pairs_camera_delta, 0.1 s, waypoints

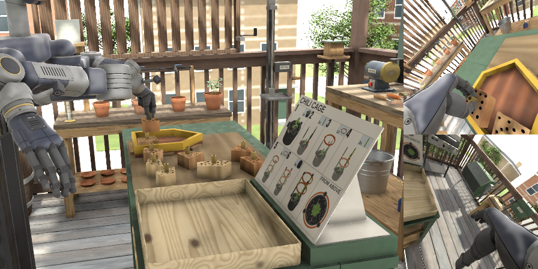R -291 93 850, 6 97 23, 75 11 -66, 96, tips 15 -12 123, 21 106 124, 4 106 125, -13 107 122, -28 104 102. L -219 -82 1821, 6 95 32, -29 32 -90, 7, tips 15 -36 124, 24 -58 126, 5 -58 125, -11 -43 56, -22 -42 51. Base. Camera 559, -3 -96 -27

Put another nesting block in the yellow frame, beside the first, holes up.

R: position x=+1 y=+0 z=+0 | L: position x=-19 y=+3 z=-7 rotation rx=-0.5 ry=-4.0 rz=-0.5 grip=-7 thumb thumb_x=+1 thumb_y=-11 thumb_z=-4 index index_x=-1 index_y=+5 index_z=-2 middle middle_x=+0 middle_y=+6 middle_z=-3 ring ring_x=+0 ring_y=+0 ring_z=+0 little little_x=+1 little_y=+1 little_z=+0 | base forward=+0 left=+0 turn_left=+0.0
